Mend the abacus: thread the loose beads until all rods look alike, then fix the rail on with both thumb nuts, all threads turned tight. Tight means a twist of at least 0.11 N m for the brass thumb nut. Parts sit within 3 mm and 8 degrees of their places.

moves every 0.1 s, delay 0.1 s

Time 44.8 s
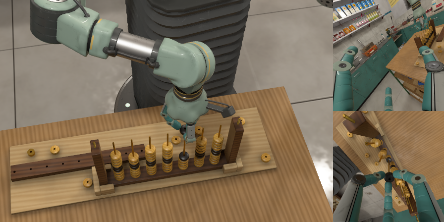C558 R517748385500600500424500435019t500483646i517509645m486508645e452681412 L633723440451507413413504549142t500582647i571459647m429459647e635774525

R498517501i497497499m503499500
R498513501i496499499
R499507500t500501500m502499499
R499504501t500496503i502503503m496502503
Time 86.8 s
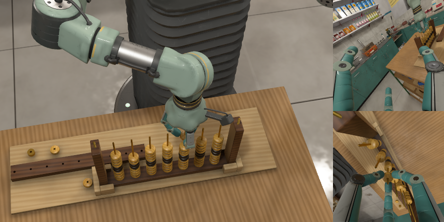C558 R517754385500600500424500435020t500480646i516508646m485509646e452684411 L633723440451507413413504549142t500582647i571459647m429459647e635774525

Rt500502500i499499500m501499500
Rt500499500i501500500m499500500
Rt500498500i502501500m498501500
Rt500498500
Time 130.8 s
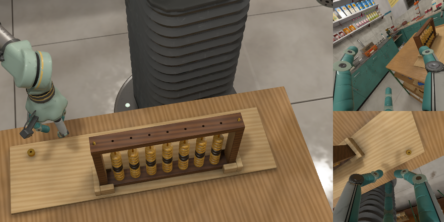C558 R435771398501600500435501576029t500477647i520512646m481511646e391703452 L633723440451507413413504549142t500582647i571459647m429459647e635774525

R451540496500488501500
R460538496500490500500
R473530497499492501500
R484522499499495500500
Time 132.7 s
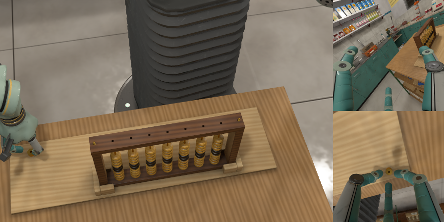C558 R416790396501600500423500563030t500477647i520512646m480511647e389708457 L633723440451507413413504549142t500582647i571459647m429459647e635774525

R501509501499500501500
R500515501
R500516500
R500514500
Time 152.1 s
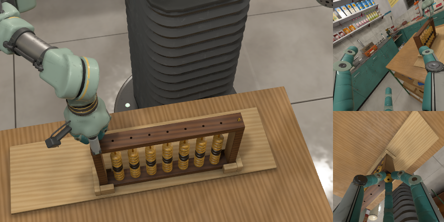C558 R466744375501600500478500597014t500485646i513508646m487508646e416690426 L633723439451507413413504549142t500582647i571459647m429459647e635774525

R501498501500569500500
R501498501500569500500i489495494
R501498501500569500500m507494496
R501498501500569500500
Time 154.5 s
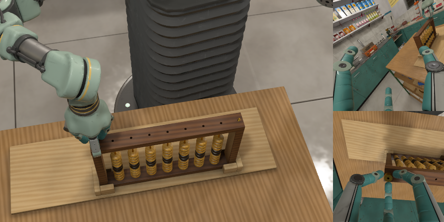C558 R466744375500600500597500477025t500479646i518510646m482510646e417697424 L633723440451507413413504549142t500582647i571459647m429459647e635774525

R499497501500458500500
R499497501500445500500
R499497501500437500500
R500498502500434500500
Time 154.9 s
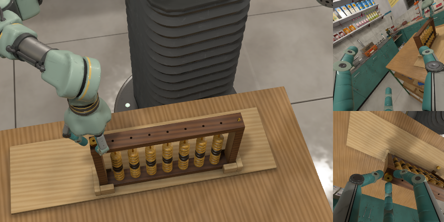C558 R466744375500600500599500516027t500478646i519511647m481511646e417695424 L633723440451507413413504549142t500582647i571459647m429459647e635774525

R500499501500433500500
R500499501500432500500
R500499501500432500500
R500498501500432500500
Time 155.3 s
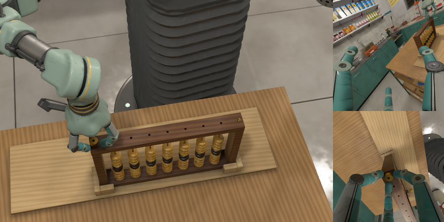C558 R466744375500600500560500580027t500478646i519511647m481511646e417693425 L633723440451507413413504549142t500582647i571459647m429459647e635774525

R500499502500432500500
R499498502500432499500
R499499502500432499500
R499499501500432500500
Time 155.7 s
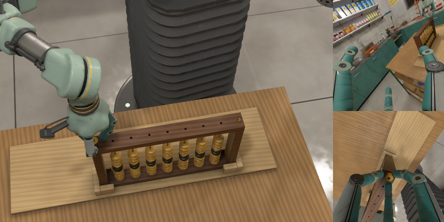C558 R466744375500600500485500599027t500478646i519511647m481511646e417690425 L633723440451507413413504549142t500582647i571459647m429459647e635774525

R500499501499433500500
R500498501499432500500
R500498501500432500500
R500498501500432500500
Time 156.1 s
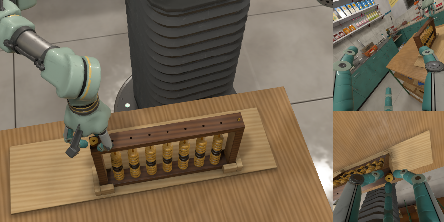C558 R466744375500600500420500560027t500478646i519511647m481511646e417688426 L633723440451507413413504549142t500582647i571459647m429459647e635774525

R500499501500433500500
R499499501500433500500
R500499501500432500500
R499499501500432500500
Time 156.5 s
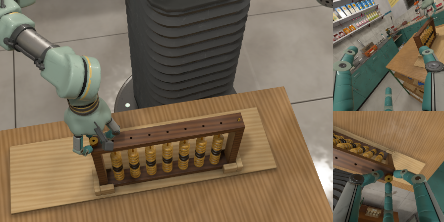C558 R466744375500600500401500487027t500478646i519511647m481511646e417686426 L633723440451507413413504549142t500582647i571459647m429459647e635774525

R500499501500432500500
R500500502500434500500
R500499502500442500500
R500500502500453500500
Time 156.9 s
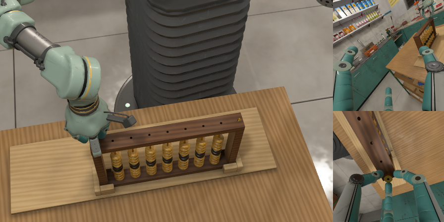C558 R466744375500600500439500421027t500478646i519511647m481511646e418684427 L633723440451507413413504549142t500582647i571459647m429459647e635774525

R500500501500470499500
hold
R499499501
Rt500504500i497498500m503498500
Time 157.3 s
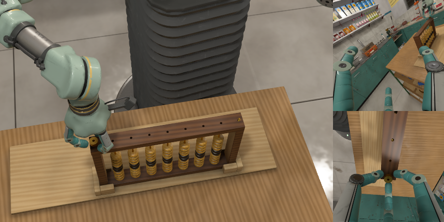C558 R466744375500600500477500403027t500478646i519511647m481511646e418683427 L633723440451507413413504549142t500582647i571459647m429459647e635774525

Rt500505500i496497500m504498500
Rt500505500
Rt500501500i499500500m501500500
Rt500504499i495497498m505497498
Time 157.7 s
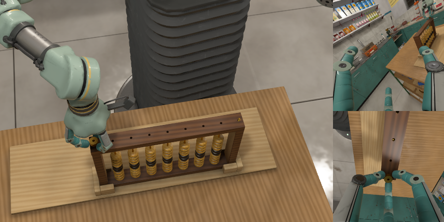C558 R466744375501600500478500402019t500483646i516509647m484509646e417683427 L633723440451507413413504549142t500582647i571459647m429459647e635774525

Rt500507496i490495495m509494495
R500499501500502500500t500507497i491495496m509495496
R500498501500512500500
R500498501500526500500t500505498i493496497
R500498501500543500500e503500498
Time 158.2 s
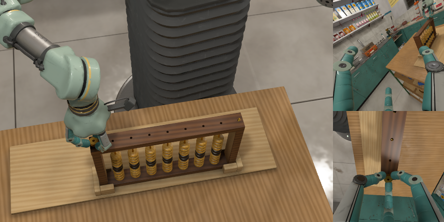C558 R466744375501600500471500404015t500485646i513507646m486508646e417684427 L633723440451507413413504549142t500582647i571459647m429459647e635774525

R500498501500556500500i493497497
R500498501500565500500
R500498501500568500500
R500498502500569500500t500507497i491496495m508493495
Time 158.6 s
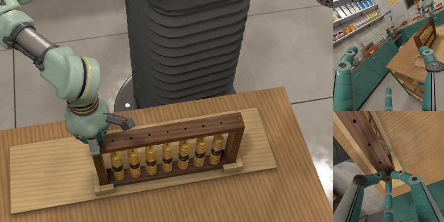C558 R466744375501600500420501440015t500485646i513507646m487509646e417684427 L633723440451507413413504549142t500582647i571459647m429459647e635774525

R500498502500569500500i490495494m510492494
R500498502500570500500t500508496i489495494
R500498502500570500500
R500498501500570500500
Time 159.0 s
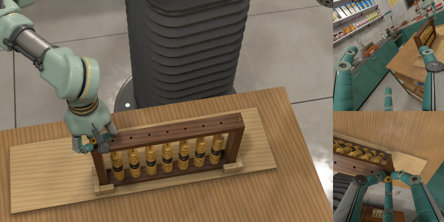C558 R466744375501600500401501515014t500485646i513507646m487508646e417686426 L633723439451507413413504549142t500582647i571459647m429459647e635774525

R501498502500569500500
R501498501500569500500
R501498502500569500500
R501498501500570500500
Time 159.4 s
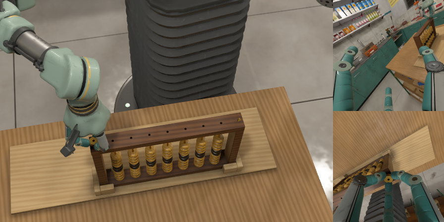C558 R466744375500600500442500581014t500485646i513507646m487508646e417689426 L633723440451507413413504549142t500582647i571459647m429459647e635774525

R501498501500570500500
R501498501500569500500
R501497501500569500500
R501497501500569500500
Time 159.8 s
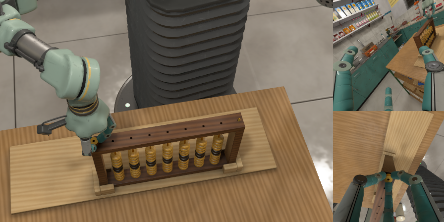C558 R466744375500600500518500598014t500485646i513507646m487508646e417691425 L633723440451507413413504549142t500582647i571459647m429459647e635774525

R501498502500570500500
R501498502500570500500
R501498502500570500500e502505498
R500497501500569500500
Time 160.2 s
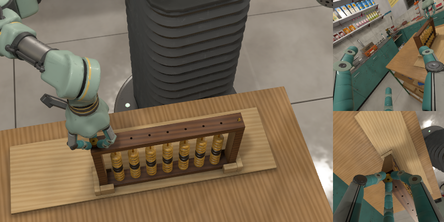C558 R466744375500600500583500555014t500485646i513507646m487508646e417694425 L633723439451507413413504549142t500582647i571459647m429459647e635774525

R500497501500567500500
R500498501500559500500
R500498501500548500500
R500498501500531500500
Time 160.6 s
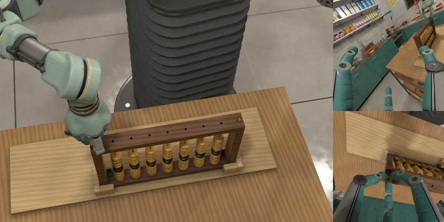C558 R466744375500600500599500485014t500485646i513507646m487508646e417696424 L633723440451507413413504549142t500582647i571459647m429459647e635774525

Rt500505498i492498497m506494497
hold
hold
Rm507494496
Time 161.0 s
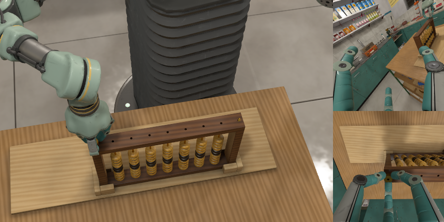C558 R466744375500600500594500466015t500485646i513508646m486508646e417697424 L633723440451507413413504549142t500582647i571459647m429459647e635774525

hold
Rt500503499i496499498m504497498
Rt500500499i499500500m500500501
Rt500498500i501501500m499501500
Rt500497500i502501500m498501500
Rt500496500i503502499m497502499
Ri503502500m497502500
hold
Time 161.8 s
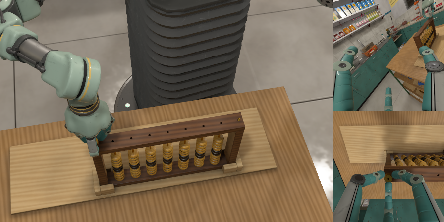C558 R466744375500600500594500466022t500480646i516509646m483509646e417697424 L633723440451507413413504549142t500582647i571459647m429459647e635774525

Rt500499500i502501500m498501500
R500498502500494500500i502501500
R500498502500482500500
R500497501500466500500t500499501
R500497501500450499500i501500501
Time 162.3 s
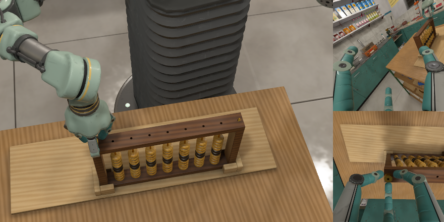C558 R466744375500600500596500472026t500479646i518511646m481511646e417697424 L633723440451507413413504549142t500582647i571459647m429459647e635774525

R500497501499440499500
R499498501499435500500
R499498501499433500500
R499499501500432500500
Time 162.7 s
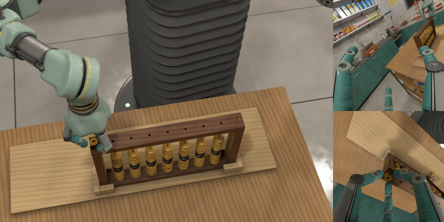C558 R466743375500600500594500533028t500478647i519511647m481511646e417695425 L633723440451507413413504549142t500582647i571459647m429459647e635774525

R500499501500432500500
R500499502500432500500
R500498502499432500500
R500499502500432500500
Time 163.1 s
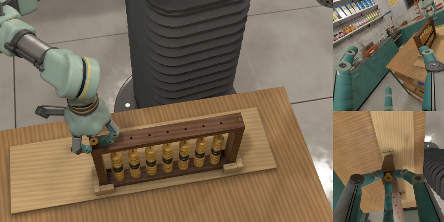C558 R466744375500600500544500590028t500478647i519511647m481511646e417692425 L633723440451507413413504549142t500582647i571459647m429459647e635774525

R500499501500432500500
R500499501500432500500
R499498501499432500500
R499499501499432500500
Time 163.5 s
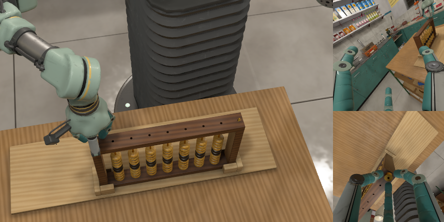C558 R466744375500600500467500594028t500478647i519511647m481511646e417690426 L633723440451507413413504549142t500582647i571459647m429459647e635774525

R499498501499432500500
R500499501500432500500
R500499502500432500500
R500499501500432500500
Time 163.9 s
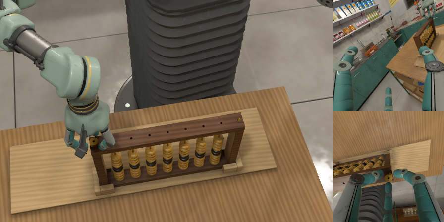C558 R466744375500600500410500544028t500478647i519511647m481511646e417687426 L633723440451507413413504549142t500582647i571459647m429459647e635774525

R500499502500432500500
R500498501500432500500
R500498501500433500500
R500499501500432500500
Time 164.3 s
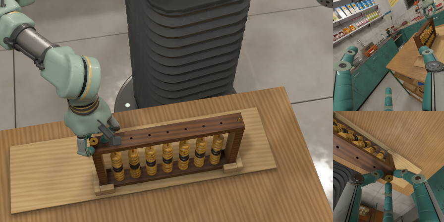C558 R466744375500600500405500468028t500478647i519511647m481511646e417685426 L633723440451507413413504549142t500582647i571459647m429459647e635774525

R499500501500437500500
R499500502500447500500
R499500502500462500500
hold
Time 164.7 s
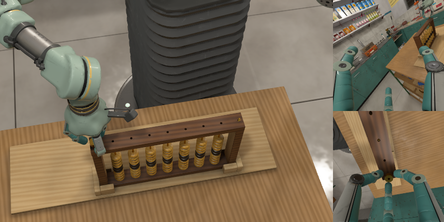C558 R466744375500600500451500413028t500478647i519511647m481511646e418684427 L633723440451507413413504549142t500582647i571459647m429459647e635774525

R500499501500491500500
hold
Rt500506500i495497500m504498501
hold
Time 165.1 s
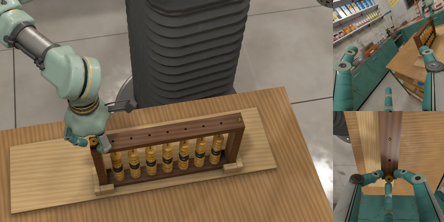C558 R466744375500600500468500405028t500478647i519511647m481511646e418683427 L633723440451507413413504549142t500582647i571459647m429459647e635774525

Rt500505499i495497499m504498500
Rt500503499i496498499m504498499
R499499501500506500500t500506497i492496496m507496496
R499499501500518500500t500508497i490494495m510494495
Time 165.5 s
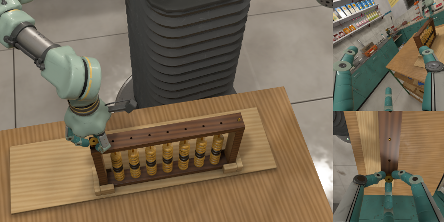C558 R466744375500600500468500405017t500484646i515508647m485509647e418683427 L633723440451507413413504549142t500582647i571459647m429459647e635774525

R499499501500535500500t500505498i492496496m507496496e501500499
R500498501500551500500
R500498501500561500500
R499498502500567500500
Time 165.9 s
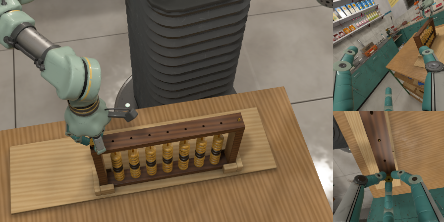C558 R466744375500600500440500420015t500486646i514507646m486508646e418684427 L633723440451507413413504549142t500582647i571459647m429459647e635774525

R499498502499569500500t500505498i491497496m507495496
R499498502499569500500t500506497i490497495m508494496
R500498501500569500500
R500498501500569500500m508495496
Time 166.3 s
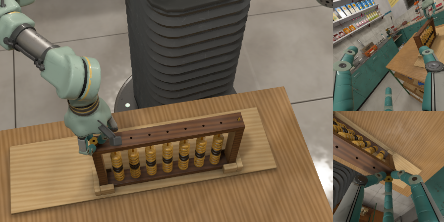C558 R466744375500600500401500485015t500486646i514507646m486508646e417686427 L633723440451507413413504549142t500582647i571459647m429459647e635774525

R500498501500570500500t500506497m509495495
R500498502500570500500
R500498502500569500500
R500498502500569500500t500507497i489496495m510494495
